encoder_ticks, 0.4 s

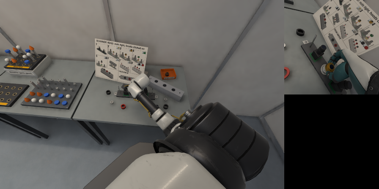R joints 7 18 95 3 -67 25, 481 -371 880, 0 0 -100, 93 -37 0, 26, tips 15 25 124, 24 66 125, 6 66 125, -10 42 56, -22 41 51. Torso joints 444. Base. Head -41 53. Camera 47 -53 1539, 45 -40 -80, -66 -75 0
2125,2248,3130,2077,1280,2329,26,15,25,124,24,66,125,6,66,125,-10,42,56,-22,41,51,444,0,0,2048,1579,2648

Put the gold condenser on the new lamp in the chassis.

2122,2241,3109,2069,1304,2329,11,16,41,119,23,58,123,5,59,122,-10,42,57,-21,41,51,444,0,0,2048,1579,2648
